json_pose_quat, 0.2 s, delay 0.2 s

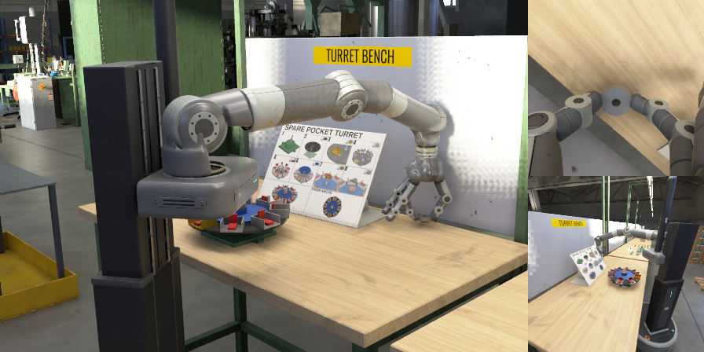R 554 580 896, 0 0 -100, -98 -19 0, 31, tips 0 -28 175, 30 107 171, 0 26 177, -30 111 167. Base. Camera 547 -1275 1450, -25 94 -23, 97 25 -3
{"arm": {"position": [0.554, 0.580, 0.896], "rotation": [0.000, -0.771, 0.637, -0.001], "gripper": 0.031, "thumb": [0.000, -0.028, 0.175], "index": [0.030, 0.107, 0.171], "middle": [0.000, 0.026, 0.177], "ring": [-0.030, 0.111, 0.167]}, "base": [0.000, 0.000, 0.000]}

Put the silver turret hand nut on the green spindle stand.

{"arm": {"position": [0.546, 0.529, 0.936], "rotation": [0.001, -0.778, 0.629, -0.002], "gripper": 0.016, "thumb": [0.000, -0.011, 0.169], "index": [0.030, 0.108, 0.171], "middle": [0.000, -0.002, 0.167], "ring": [-0.030, 0.098, 0.175]}}
